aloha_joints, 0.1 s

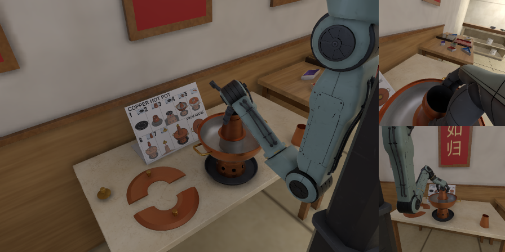R joints -21 -5 131 -39 -101 85, 507 30 292, 39 13 -91, 32 -95 0, 62, tips 19 16 149, 31 97 150, 8 96 150, -13 52 67. Torso joints 740. Base. Camera -330 457 911, 79 -22 -57, -31 -95 -6
[-0.373, -0.085, 2.283, -0.675, -1.759, 1.481, 0.53, 0.019, 0.016, 0.149, 0.031, 0.097, 0.150, 0.008, 0.096, 0.150, -0.013, 0.052, 0.067, 0.740, 0.000, 0.000, 0.000]

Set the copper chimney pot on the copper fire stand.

[-0.373, -0.105, 2.267, -0.670, -1.727, 1.505, 0.40, 0.025, 0.054, 0.140, 0.029, 0.077, 0.147, 0.008, 0.078, 0.146, -0.013, 0.052, 0.067, 0.740, 0.000, 0.000, 0.000]
